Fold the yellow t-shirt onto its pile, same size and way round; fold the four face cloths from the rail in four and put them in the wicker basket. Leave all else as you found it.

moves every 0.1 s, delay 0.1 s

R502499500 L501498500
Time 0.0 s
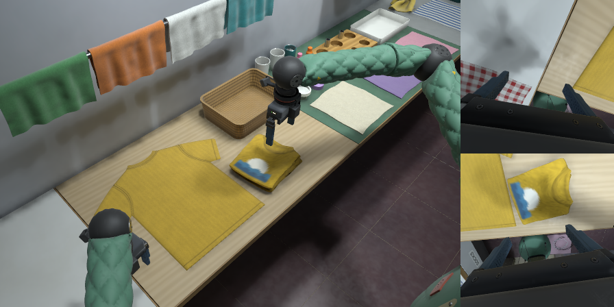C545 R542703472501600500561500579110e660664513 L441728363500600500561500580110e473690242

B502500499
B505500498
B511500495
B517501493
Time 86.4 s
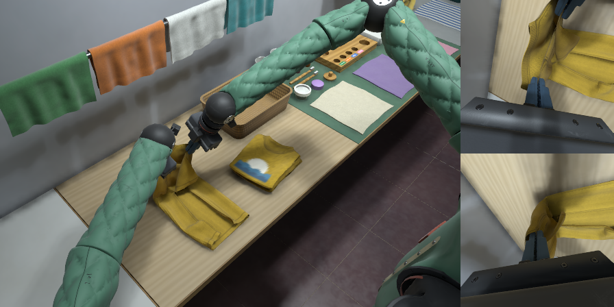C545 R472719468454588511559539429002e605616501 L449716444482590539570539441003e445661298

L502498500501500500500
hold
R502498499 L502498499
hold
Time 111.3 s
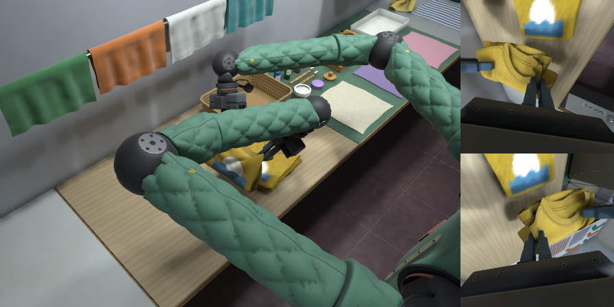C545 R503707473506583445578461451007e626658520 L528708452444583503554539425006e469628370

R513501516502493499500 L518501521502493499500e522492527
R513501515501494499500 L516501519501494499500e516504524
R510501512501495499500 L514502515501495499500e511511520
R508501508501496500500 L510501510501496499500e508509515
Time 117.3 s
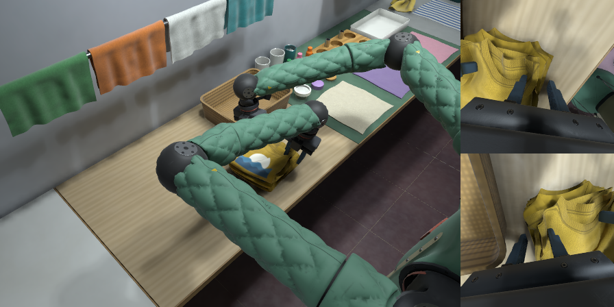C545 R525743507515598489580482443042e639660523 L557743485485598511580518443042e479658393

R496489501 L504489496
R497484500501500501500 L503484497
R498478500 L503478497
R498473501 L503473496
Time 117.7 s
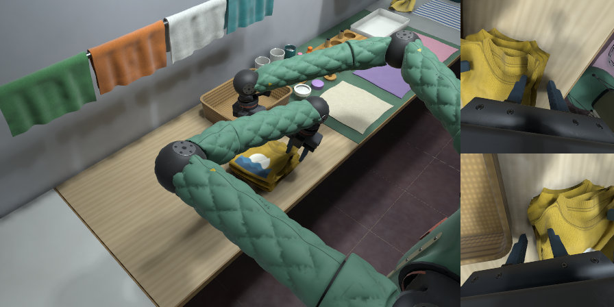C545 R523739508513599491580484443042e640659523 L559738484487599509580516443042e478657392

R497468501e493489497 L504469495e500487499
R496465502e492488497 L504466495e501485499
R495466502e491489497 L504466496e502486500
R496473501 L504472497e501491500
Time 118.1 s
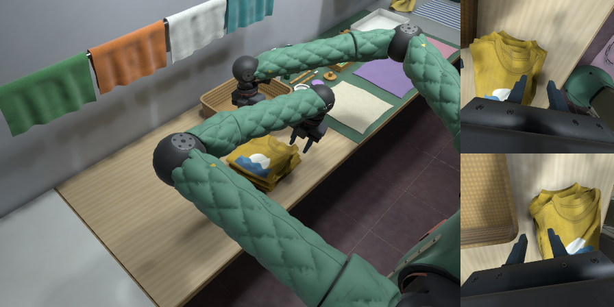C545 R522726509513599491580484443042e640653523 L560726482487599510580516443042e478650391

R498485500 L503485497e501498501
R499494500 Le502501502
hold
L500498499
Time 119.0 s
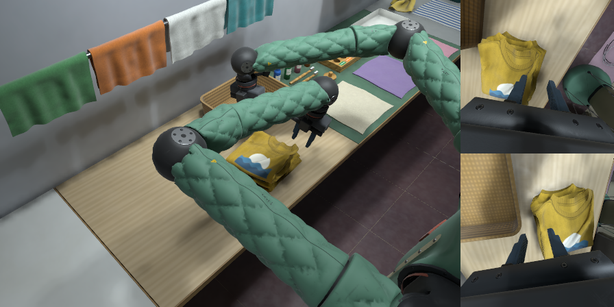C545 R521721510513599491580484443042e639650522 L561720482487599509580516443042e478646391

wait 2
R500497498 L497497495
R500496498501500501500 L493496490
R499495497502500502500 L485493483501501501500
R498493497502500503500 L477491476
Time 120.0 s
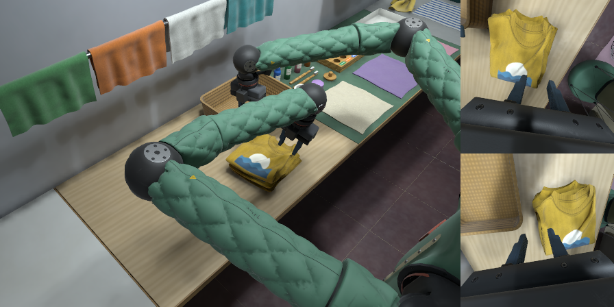C545 R519717508506600496580492441042e641648522 L547716468485598513579520442042e468643375

R495486494503501504500 L464485470501501502500e479495459
R494485494504501504500 L462484470501501502500
R493484492504501505500 L462483471502501503500
R493483491504501505500 L462482472502502503500
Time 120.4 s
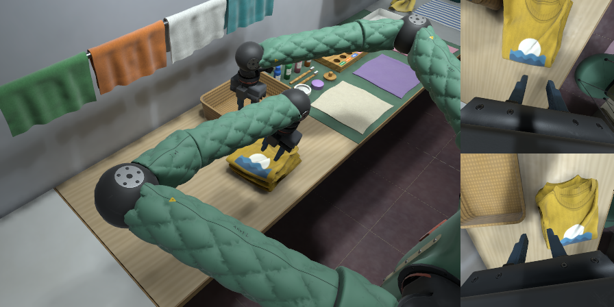C545 R517712506500600501580501440039e642645522 L531710455482597515577524440039e459638357

R493481491504501505500 L463481475502502503500e486495457
R491480490504501505497 L461480476502502503497e487495455
R491478489504501506500 L461478477502501503500e489496456
R490478489505501506500 L460477478502501503500e490498456
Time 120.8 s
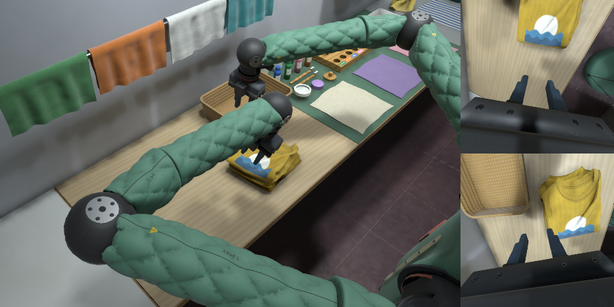C545 R514704503493600506579510439039e642642522 L515702445478596519574529439036e453635338

R490476489505501506500 L461476482502502503500e493498460
R489475488506501507500 L460474485503502504500e495498463
R489475489507502509500 L463475488505502507500e496498466
R488475490509502511500 L465474492508501509500e497498469
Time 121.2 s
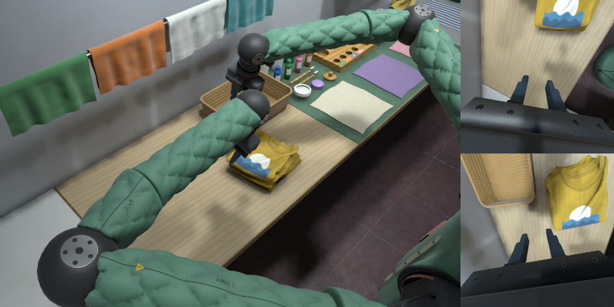C545 R509695498483597515576522439036e642637521 L499693438474594523571535439036e450633319

R487474490511502512500 L466475495509501510500e498500473
R486473490511501512500 L466474497509501510500e499500475
R484472489511501513500 L465473499510501511500
R483471488511501513500e488487494 L465472500510501510500
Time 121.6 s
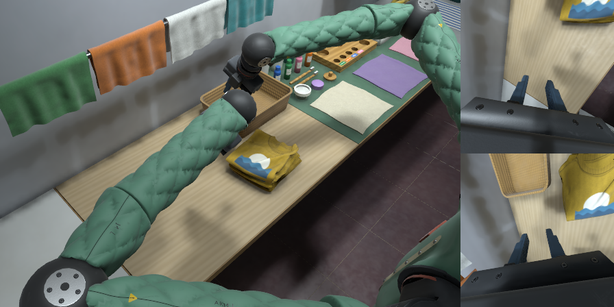C545 R503685494468590529569543442036e641632519 L484682436462585535563552443036e449631305

R482469487511502512500 L463470501510501510500
R481467487511502512497 L463469503509501510497
R481467487511502512500 L465469505509501511500
R480465486511501513500 L464467508510500511500e500502489
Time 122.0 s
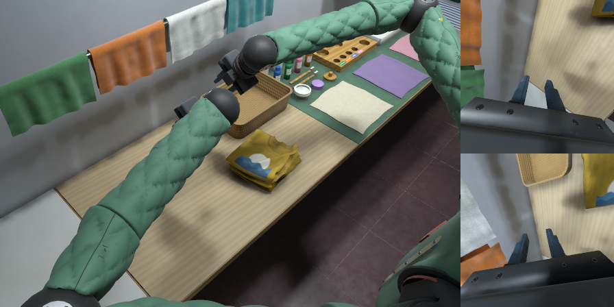C545 R495672489454577543558563449034e637625517 L468671437451574547554568450033e449631295

R480465486511501513500 L465468510510501510500e500502491
R479465486511502513500 L466467511510501510500e500502494
R481466487510502511500 L469469511509501510500e500502499
R483469488509501510500 L475472511507501509500
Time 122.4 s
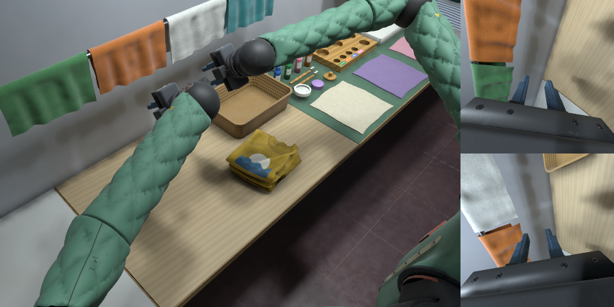C545 R486658483443560555544580459033e630619513 L453658441442559556543581460033e450631289

R489478492506501507500 L483479509505500506500
R495486495504500505500 L491486507504500504500
R499492498 L497493504
hold
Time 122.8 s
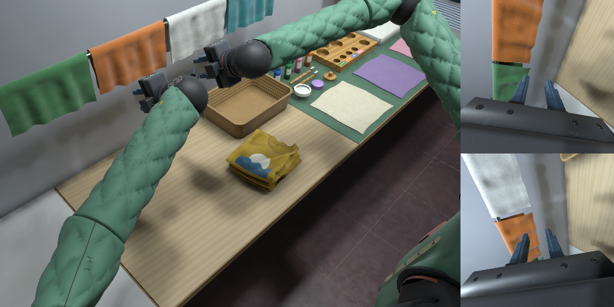C545 R481651480438550560536586465033e625615510 L446651444438550560536586465033e450631289

hold
L502498499
hold
hold
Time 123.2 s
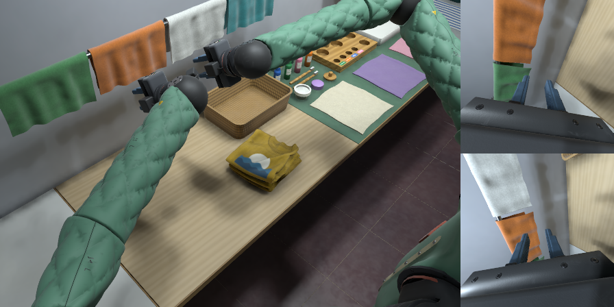C545 R481650480438550560536586465033e625615510 L446651444438550560536587465033e450631289

R502499501 L502499501
R503499502 L503499502
hold
L503498501
hold
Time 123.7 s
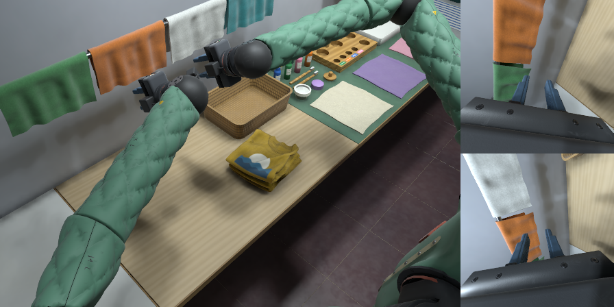C545 R481651481438550560536586465033e625615510 L446651445438550560536586465033e450631289

hold
R502499500 L501501500501500501500
L499504502503500503500
L496510504505500506500
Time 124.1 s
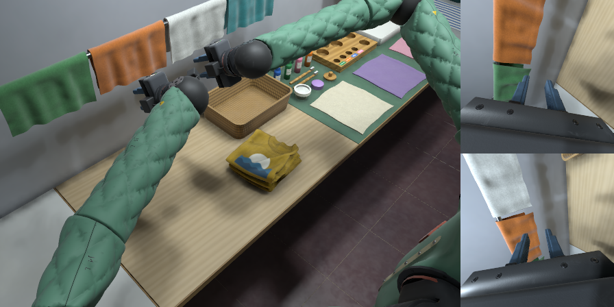C545 R481651481438550560536586465033e625615510 L446651445438549561535587466033e450631289

L494515506508500508500
L492519508510500510500
L491520510511500512500e494526507
L490520510512500513500e495526510
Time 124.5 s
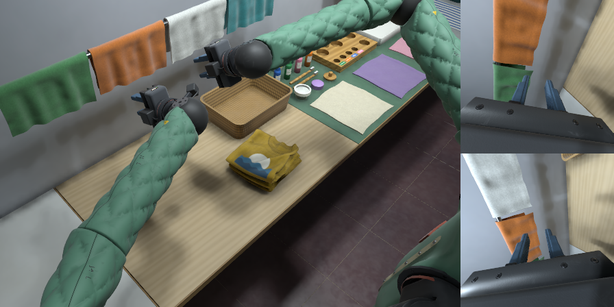C545 R481651481438550560536586465033e625616510 L443659448433534566524594477033e448638290

L491518510513500513500
L490517510512500512500
L490516510512500512503
L490515511512500513500
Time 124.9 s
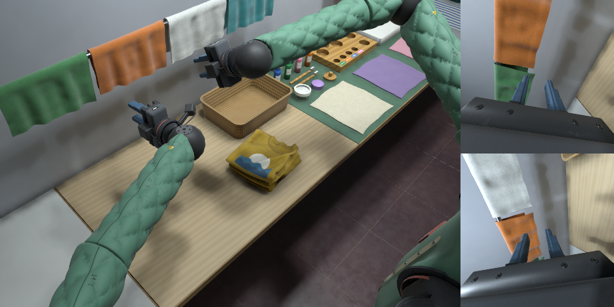C545 R481651481438550560536586465033e625616510 L438667452429510569507600493033e446649292

L490513511512500513500
L490512511513500513500
L489510510513500513500e498526518
L489509510512500513500
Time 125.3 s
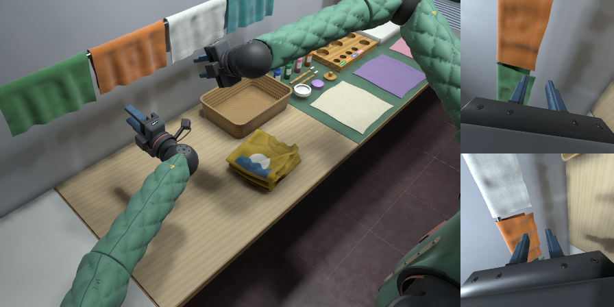C545 R481651481438550560536586465033e625616510 L433673457429485569489599511036e445661296

L490507511512500513500
L490506511512500512500
L489504511512500512500
L489504512512500513500
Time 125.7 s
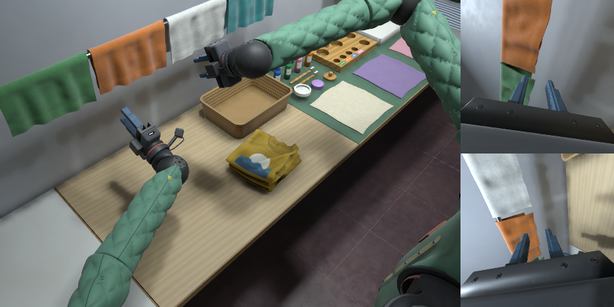C545 R481651481438550560536586465033e625615510 L428676461434461564472592527036e445670303

L489504512512500513503e503521531
L489504513513500512500e504519534
L488502512513500512500e505518536
L488502513512500513500e506518537
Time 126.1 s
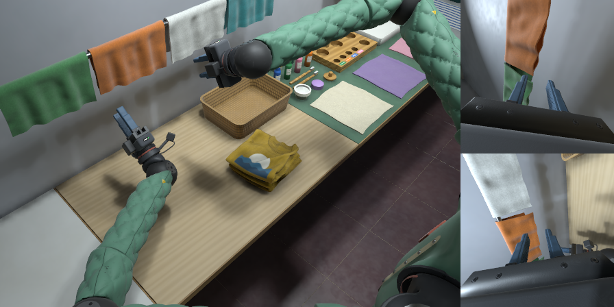C545 R481651481438550560536586465033e625615510 L422679467443440556457580542039e446678312

L489501513512500513500e507517538
L490499512511500511500e508516537
L491499510509500509500e508514534
L494498506507500507500e507511527
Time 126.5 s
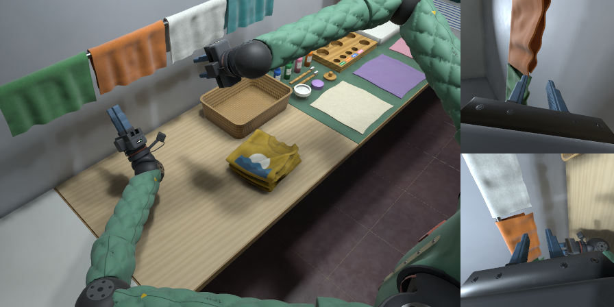C545 R481651481438550560536586465033e625615510 L417680472455423545445563554039e448683325

L498498504504500504500e505506522
Le504506513
L501497501
L501499500500500500500
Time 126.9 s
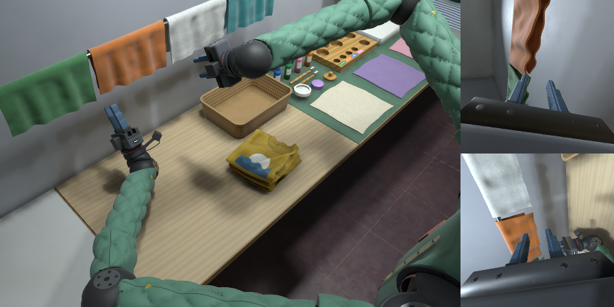C545 R481651481438550560536586465033e625615510 L415680473459418541442558557039e449685330

hold
hold
R500502498498500500500
R498507494496499500500
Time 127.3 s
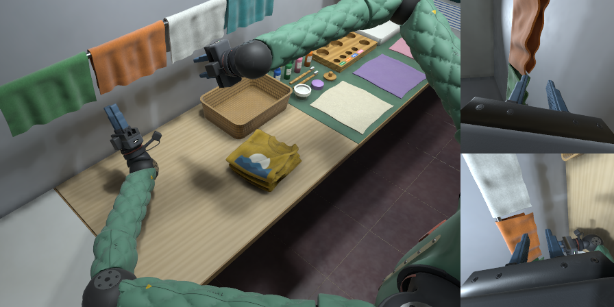C545 R481651481438550560536586465033e625615510 L415680474459418541442558557039e449685331

R495515489492496501500
R492522485489494501500
R490527483485493501500e492527506 L502498500
R488529479483492502500
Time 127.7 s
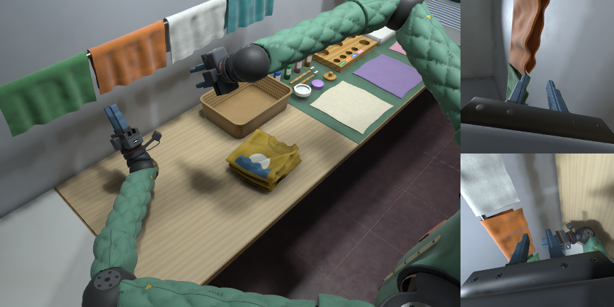C545 R478658476435557550538582457033e624620511 L415680473459418541442558557039e449685330

R489527477482493502500
R490527476481493502500
R492524476481494502500
R494522477481495502500
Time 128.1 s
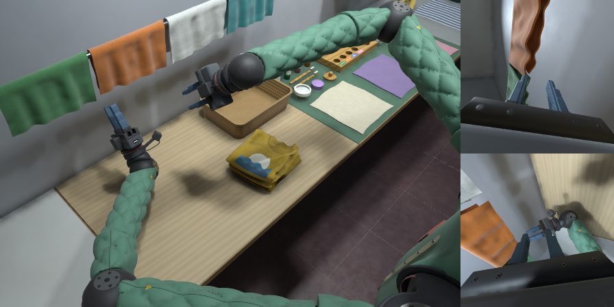C545 R473671466429565527542569441033e622631514 L415680473459418541442558557039e449685330

R494519477481495502500
R494517477481496502500e494533504
R495514478481497503500e495531503
R495513479481497503503e496532503
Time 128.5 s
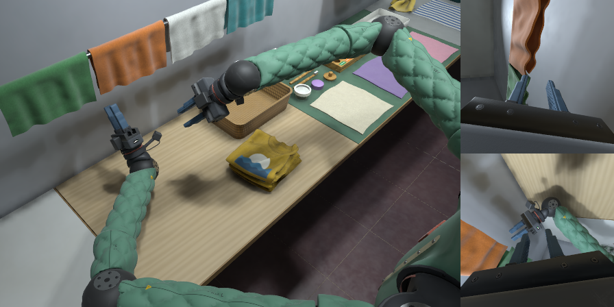C545 R470679457427568504544552427033e620644516 L415680473459418541442558557039e449685330

R496511480481497503500e497534503
R496508481480498503500e497533502
R496506482480499503500
R496504484481500503500
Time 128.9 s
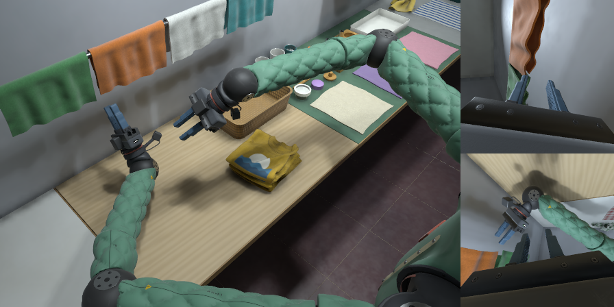C545 R467684449424563484544531416035e620655517 L415680473459418541442558557039e449685330

R496503485481500504500
R496502486481500504500
R496500488480501504500
R495497491481502504500
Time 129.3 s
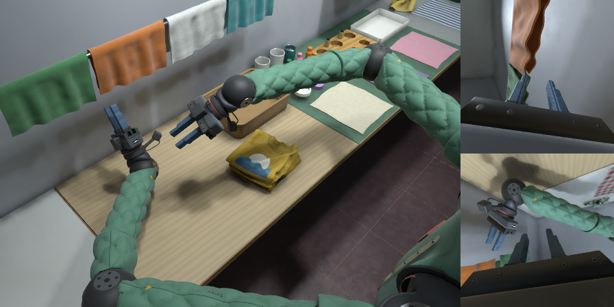C545 R465685442422553468543509410036e620667518 L415680473459418541442558557039e449685330

R495496493481502504500
R496496494481502504500e499529497
R496495497481503504500e500527497
R497495500481504505500
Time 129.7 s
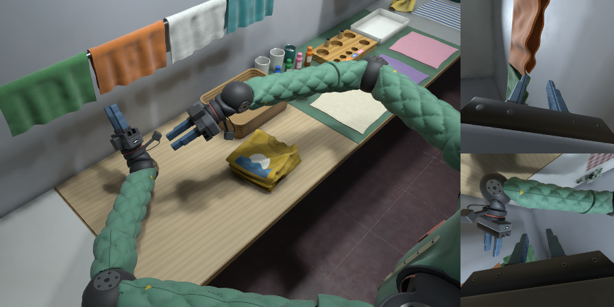C545 R462684440418539458540487409036e620678517 L415680473459418541442558557039e449685330

R496494502481504505500
R496493503482504505500
R495492505482505505500
R495493507481506505500
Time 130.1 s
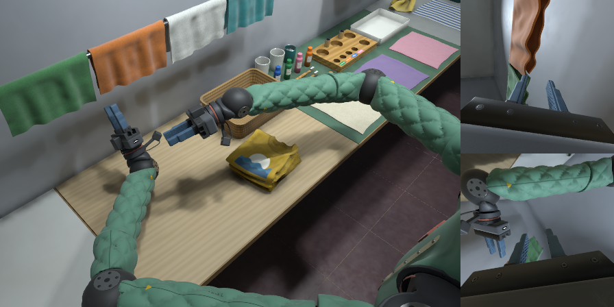C545 R460682441414522455536465414036e621689516 L415680473459418541442558557039e449685330

R496493510482506506500
R497493513482506506500
R498493515482506506500
R498493516483507507500
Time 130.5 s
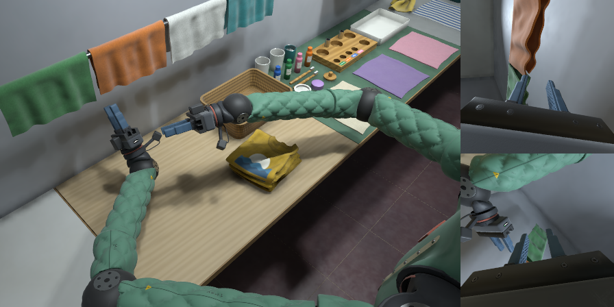C545 R457680446409504459532446422036e622705512 L415680473459418541442558557039e449685330

R499493519483508507500e497554475
R499494521483508507503
R501494524483508507500
R502497526484509508500
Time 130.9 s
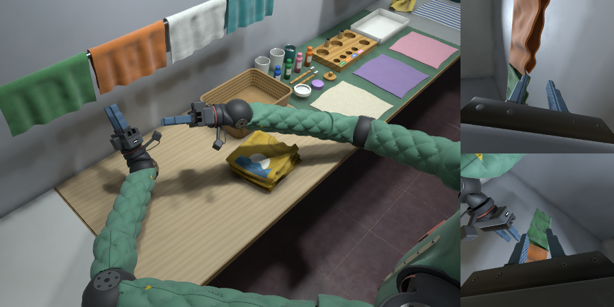C545 R456678455406487470530431434036e622727502 L415680473459418541442558557039e449685330

R503497529484510508500
R500501505500501500500
hold
R501498502500500500500
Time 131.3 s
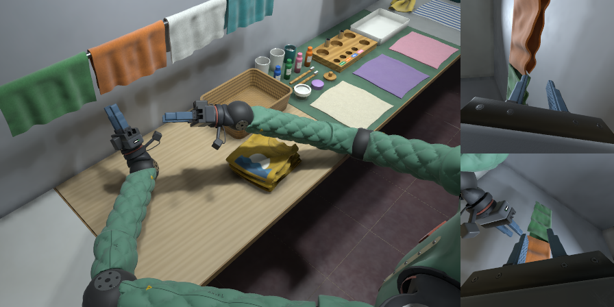C545 R456677458405484474530428437039e622737497 L415680473459418541442558557039e449686331

hold
hold
hold
R501498497
R501497494499499501500
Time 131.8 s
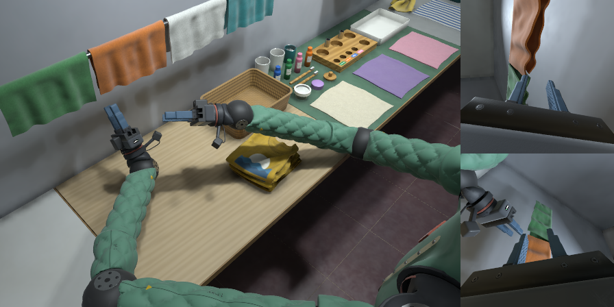C545 R456677458405484473530428437039e622736497 L415680473459418541442558557039e449685330

R500495488499497502500
R500493484499495502500
R500490480498495503500e496476513
R502489476497494503500e495475513
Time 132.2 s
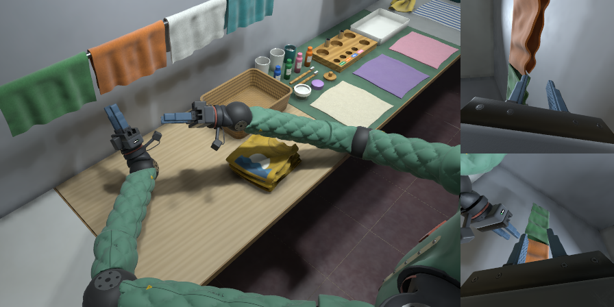C545 R456676454406482470533428439039e621734498 L415680474459418541442558557039e449686330

R502488471497493504500e493472514
R503488471496492504500e493466516
R503488470495491504500
R504490471494492503500
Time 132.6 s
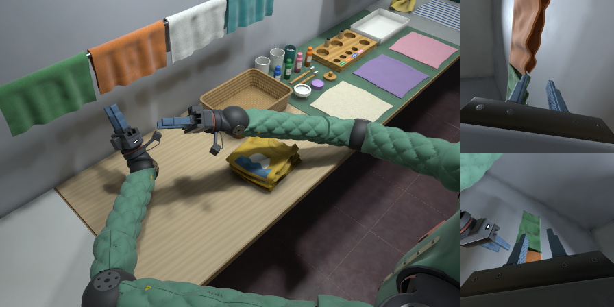C545 R456672444411475463542427446039e618728501 L415680473459418540442558557039e449685330

R504491473493493503500e492455518
R504493475492493503500e492449520
R505492482492495503500e494441522
R505495487492496502500e494442519
